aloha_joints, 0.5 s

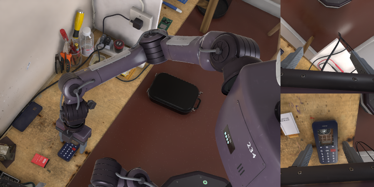R joints 30 43 -37 77 -73 -34 51, 502 -289 21, 11 10 -99, -71 71 -1, 70. L joints 18 -7 -40 94 16 -114 26, 441 -42 156, 0 0 -100, 0 100 0, 110. Torso joints 780. Camera 527 279 1337, -20 -47 -86, -96 25 9
[0.319, -0.130, -0.706, 1.644, 0.274, -1.983, 0.457, 1.00, 0.524, 0.744, -0.649, 1.337, -1.280, -0.601, 0.888, 0.64, 0.780]

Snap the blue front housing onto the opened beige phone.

[0.320, -0.130, -0.706, 1.645, 0.274, -1.985, 0.457, 1.00, 0.724, 0.902, -0.811, 1.535, -1.428, -0.439, 1.157, 0.64, 0.779]
